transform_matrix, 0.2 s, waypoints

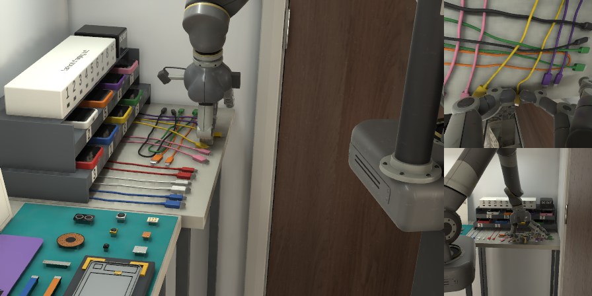R 426 381 857, 21 -8 -97, 93 -28 23, 6, tips 0 -16 157, 30 119 162, 0 13 158, -30 118 163. Base. Camera -944 607 1415, 90 -17 -39, -17 -99 4
matrix: 0.287 0.934 0.213 0.426 0.958 -0.276 -0.082 0.381 -0.017 0.227 -0.974 0.857; gripper: 0.006; thumb: 0.000 -0.016 0.157; index: 0.030 0.119 0.162; middle: 0.000 0.013 0.158; ring: -0.030 0.118 0.163
base: 0.000 0.000 0.000

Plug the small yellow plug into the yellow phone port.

matrix: 0.287 0.934 0.213 0.427 0.958 -0.276 -0.082 0.381 -0.017 0.227 -0.974 0.856; gripper: 0.000; thumb: 0.000 -0.014 0.155; index: 0.030 0.110 0.168; middle: 0.000 0.009 0.157; ring: -0.030 0.111 0.168
